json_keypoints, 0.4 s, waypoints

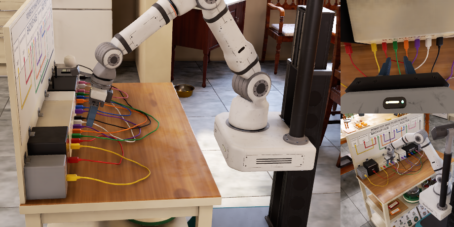R 640 189 859, 28 1 -96, 2 -100 0, 35. Base. Camera 555 1654 1471, -11 -92 -37, -99 11 3
{"arm": {"points": [605.5, 188.0, 973.7, 638.9, 216.2, 858.6, 640.2, 161.1, 858.7]}, "base": [0.0, 0.0, 0.000]}

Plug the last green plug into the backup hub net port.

{"arm": {"points": [520.9, 171.2, 1013.4, 554.0, 216.8, 898.2, 556.0, 126.8, 898.4]}}
